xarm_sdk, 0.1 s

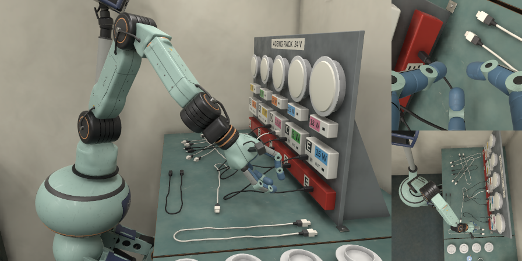R 474 -389 911, 69 -8 -72, -72 4 -70, 25, tips 0 -21 147, 18 10 147, -18 10 147. Base. Camera 247 -1053 1252, 6 96 -29, 100 -7 -4
arm.set_servo_cartesian([474.2, -389.5, 910.7, -135.9, -1.7, -95.1])
arm.set_gripper_position(152)
arm.move_thumb(0.0, -20.8, 146.8)
arm.move_index(17.7, 10.2, 146.8)
arm.move_middle(-18.0, 10.4, 146.7)
base.move(0.0, 0.0, 0.0)

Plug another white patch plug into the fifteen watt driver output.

arm.set_servo_cartesian([487.7, -408.9, 876.6, -137.2, -1.2, -94.6])
arm.set_gripper_position(151)
arm.move_thumb(0.0, -20.9, 146.8)
arm.move_index(18.0, 10.5, 146.9)
arm.move_middle(-17.9, 10.2, 147.2)
base.move(0.0, -0.2, 0.0)
